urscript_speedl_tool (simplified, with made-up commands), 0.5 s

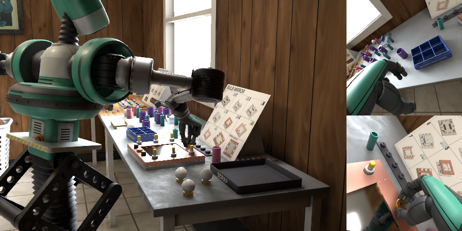R 59 409 1528, 1 100 0, 62 -1 79, 16, tips 15 29 124, 24 61 125, 6 59 125, -10 42 56, -22 42 51. L -340 307 1782, 1 100 0, -80 1 -60, 61, tips 15 -9 125, 24 -85 125, 6 -84 125, -10 -41 66, -21 -39 60. Base. Camera 1222, 0 19 98, 100 1 0

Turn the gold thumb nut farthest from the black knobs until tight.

right: speedl(in_tool([0.001, -0.002, 0.001, 0.01, 0.00, -0.01]), a=5)
right: rq_move(201)
right: set_thumb([-0.001, -0.044, 0.012])
right: set_index([0.005, 0.029, 0.007])
right: set_middle([0.001, 0.019, 0.006])
right: set_ring([0.000, 0.000, 0.000])
right: set_little([0.000, 0.000, 0.000])
left: speedl(in_tool([0.000, 0.000, 0.000, 0.00, 0.00, 0.00]), a=5)
left: rq_move(93)
left: set_thumb([0.000, 0.000, 0.000])
left: set_index([0.000, 0.000, 0.000])
left: set_middle([0.000, 0.000, 0.000])
left: set_ring([0.000, 0.000, 0.000])
left: set_little([0.000, 0.000, 0.000])
set_base([0.000, 0.000, 0.000])
